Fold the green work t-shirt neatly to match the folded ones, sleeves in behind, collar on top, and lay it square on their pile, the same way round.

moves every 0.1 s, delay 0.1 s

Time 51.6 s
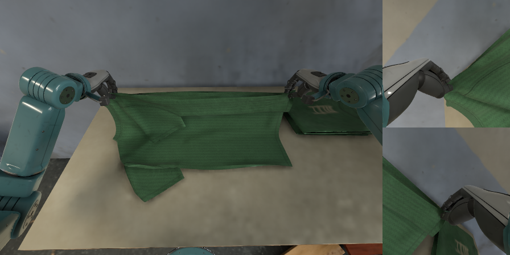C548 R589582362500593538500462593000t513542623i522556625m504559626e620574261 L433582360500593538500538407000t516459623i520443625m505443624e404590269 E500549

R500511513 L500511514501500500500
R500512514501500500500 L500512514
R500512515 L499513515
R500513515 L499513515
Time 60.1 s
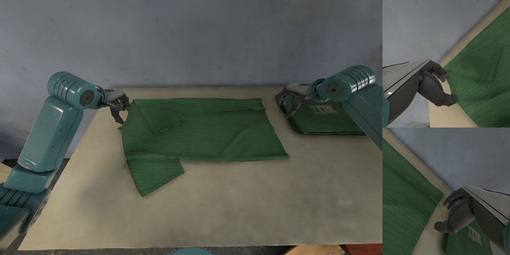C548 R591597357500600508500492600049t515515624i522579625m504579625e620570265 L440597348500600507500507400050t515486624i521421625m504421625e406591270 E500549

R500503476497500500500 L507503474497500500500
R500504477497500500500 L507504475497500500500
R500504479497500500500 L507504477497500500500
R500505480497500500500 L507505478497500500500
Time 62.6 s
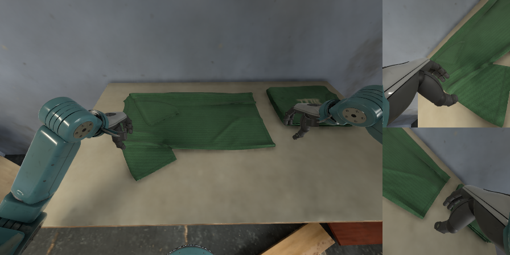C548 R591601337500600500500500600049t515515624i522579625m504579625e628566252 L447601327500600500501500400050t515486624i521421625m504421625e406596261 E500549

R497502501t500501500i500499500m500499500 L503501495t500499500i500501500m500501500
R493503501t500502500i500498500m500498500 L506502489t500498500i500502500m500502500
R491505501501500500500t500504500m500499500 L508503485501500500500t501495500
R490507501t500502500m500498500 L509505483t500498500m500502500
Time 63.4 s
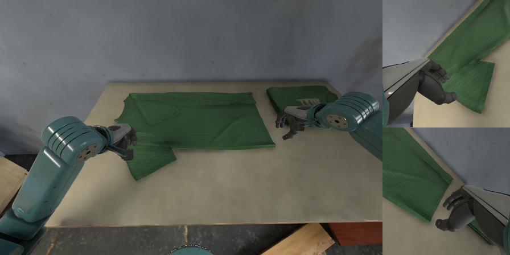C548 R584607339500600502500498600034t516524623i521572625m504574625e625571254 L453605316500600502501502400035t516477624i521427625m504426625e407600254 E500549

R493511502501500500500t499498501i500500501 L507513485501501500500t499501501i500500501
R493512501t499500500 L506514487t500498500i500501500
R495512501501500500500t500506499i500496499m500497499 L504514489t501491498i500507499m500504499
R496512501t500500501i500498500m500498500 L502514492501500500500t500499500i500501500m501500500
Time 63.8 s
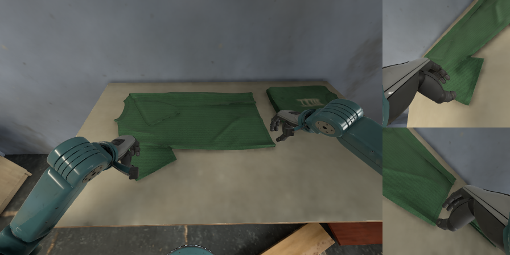C548 R581611339500600503500497600032t515525624i521571625m504572625e623574254 L456611310500600503500503400030t516474624i521430625m504428625e406603247 E500549

R497512500t500502500i500498500m500499500 L502514494t500494499i500504500m500502500
R498512500t501507499i500495499m500498500 L501515495t499505501i500498501
R499510500t500498500i500501500m500499500 L500514496
R500508500 L500512498
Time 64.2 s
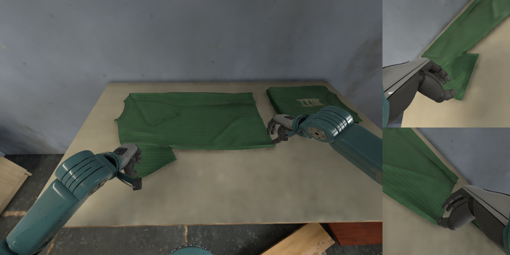C548 R580616339500600503500497600024t516529623i521567624m504570625e622576254 L456617308500600504500504400029t515474624i521431626m504430625e405603241 E500549

R500505500 L500507499
hold
hold
hold
R499502500 L500502501
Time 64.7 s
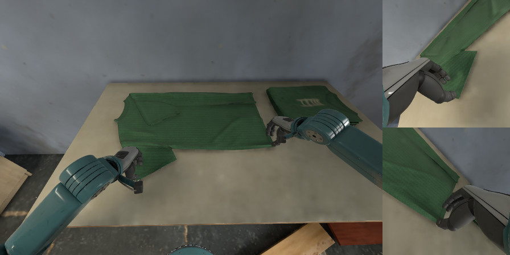C548 R580618339500600503500497600031t515524624i521570625m504570625e622577254 L456619308500600504500504400031t515476624i521430626m504430625e404603240 E500549

R498504499 L500504501
R497506499 L500505501
R497507498 L500506502
R498508498 L500507502
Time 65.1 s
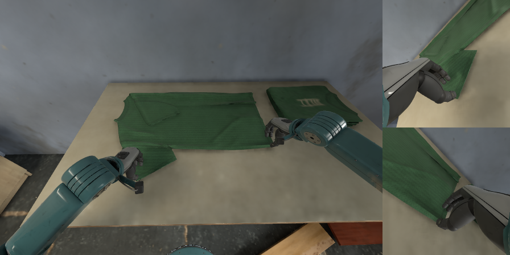C548 R579620339500600503500497600031t515524624i521570625m504570625e622578253 L456621308500600503500503400031t515476624i521430626m504430625e404603239 E500549

R499508499 L500507501
R500508500 L500506500
R500508500 L500506500
R500507500 L500506500
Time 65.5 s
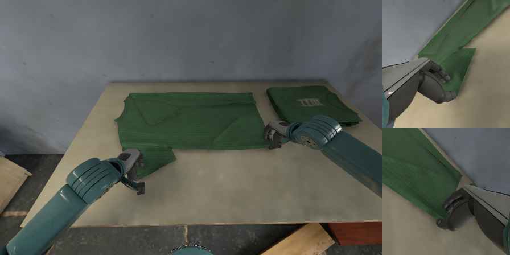C548 R579623339500600503500497600031t515524624i521570625m504570625e621579253 L456624308500600503500503400031t515476624i521430626m504430625e404604238 E500549

R500506500 L500505500
hold
hold
Lt501501501
Lt501502501
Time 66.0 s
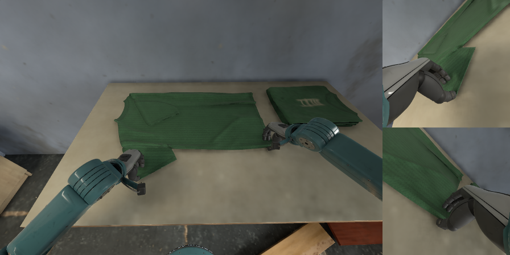C548 R579624339500600503500497600031t515524624i521570625m504570625e621580253 L456624309500600504500504400031t515476624i521430626m504430625e404604238 E500549

Rm500500501
Rm500501500 Lt500499500i500502500
R500502501t501505499i500497500m500499500 L500503501t501494499i500505499m500501500
Rt501513497i500492498m500496499 Lt501488497i500509498m500503499
R500502502t502523494i500486497m500493498 L500503502t502480495i500512497m500506499
R500502502t502521493i500486496m500493498 Lt502475491i499515495m501509497
Rt503524490i499484494m500490497 L500501502t502482493i499512496
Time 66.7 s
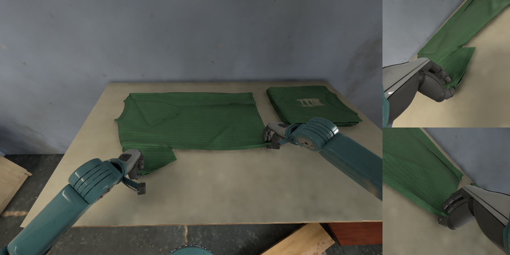C548 R579625339500600503500497600007t516540620i521560623m504565623e620580253 L456625309500600503500503400008t516461621i521441623m504434624e404604238 E500549

R500500501t502516493i499488495 Lt501488496i499510497m500506499
R500500502t501514495i499489497 L500500502t501491497i500509497
Ri500487496m501495499 Lt501489495i500511496m500504500
Rt501512495i500487496 Lt501490497i500511497
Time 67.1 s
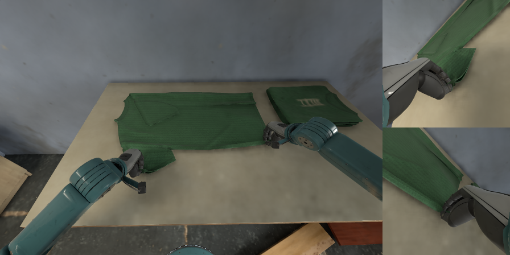C548 R579625340500600503500497600000t516545620i520559623m504560623e620580253 L456625310500600504500504400000t516456620i521442623m504441623e404604238 E500549

R500501502t501513495m500494499 L500501501t501491497
Rt501511496i500488496 L500501502i499510497m500502500
R500501502t501516493i500485494m500493498 L500501502t501488495i499512496m500503500
Ri499485494 L500501502
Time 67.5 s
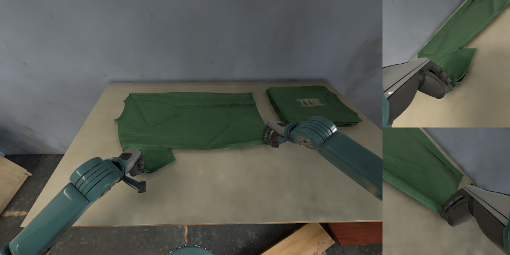C548 R579625341500600503500497600000t517544621i521559624m504559624e620580254 L456625310500600504500504400000t516456621i521443624m504443623e405604239 E500549

R500501502t502520490i499482493m501492497 L500501502t502482492i499516493m500505498
Rm500492497 L500501502m500505498
R500502502t502523488i499480491m500491496 L500501502t503476488i499520491m500506497
Rt502524488i497480491m500491496 L500501502t503475487m500507497
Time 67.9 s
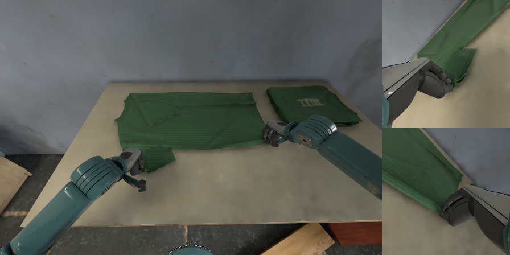C548 R579624341500600503500497600000t518544621i524558624m504557624e619580254 L456625311500600504500504400000t516456621i520443624m504445623e405604239 E500549

R500502501m501491496 Lt503475487i498521490
Rt503523488i491486494m501490496 L500501501t503475487i495520491
Lm501507497
Ri494484493m500489496 Li496521490
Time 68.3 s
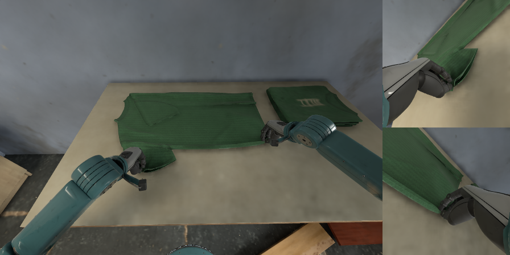C548 R579624342500600504500496600000t514547620i522554624m504557624e619581255 L456625311500600504500504400000t515455621i523445625m504445623e405604240 E500549

R501502500t506523488i500481491 Lt504475486m501508497
Ri500480490
Rt507524487m502488494 Li498522489
Lt504474486
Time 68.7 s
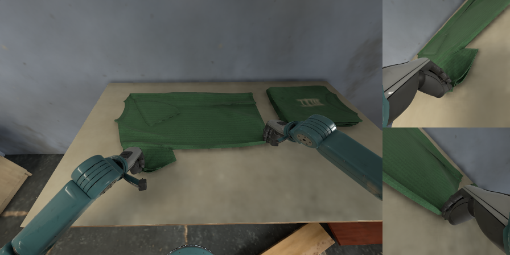C548 R579624342500600504500496600000t513547621i522555624m503557625e619580255 L456624311500600504500504400000t515455621i521444625m504446623e405604240 E500549

Li498522489
Rm500487494
hold
R500501500 L500498501
R500499500499500501500 L500493503
